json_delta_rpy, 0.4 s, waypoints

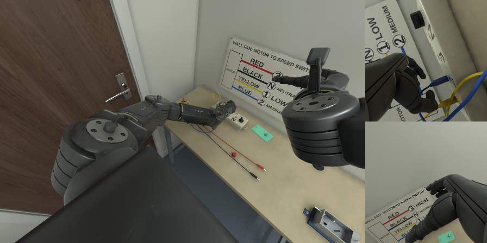R 484 71 471, 63 68 -37, 75 -65 10, 81, tips 13 -10 103, 18 89 104, 3 90 105, -11 90 102, -24 88 86. L 683 297 73, 64 66 -38, -73 68 -6, 14, tips 14 -20 92, 14 -58 91, 5 -36 59, -8 -35 52, -18 -33 48. Camera 105 56 657, 42 45 -79, 72 -69 0

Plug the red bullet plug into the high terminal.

{"right": {"position": {"x": 0.7, "y": 0.4, "z": -0.5}}, "left": {"position": {"x": -37.0, "y": -45.1, "z": 35.1}, "rotation": {"roll": -19.5, "pitch": 8.3, "yaw": 5.9}, "grip": 0.20, "thumb": {"thumb_x": 0.4, "thumb_y": 1.4, "thumb_z": -0.8}, "index": {"index_x": -0.4, "index_y": -1.5, "index_z": 0.1}, "middle": {"middle_x": 0.0, "middle_y": 0.1, "middle_z": 3.8}, "ring": {"ring_x": 0.0, "ring_y": 0.0, "ring_z": 2.1}, "little": {"little_x": 0.2, "little_y": 0.1, "little_z": 1.1}}}
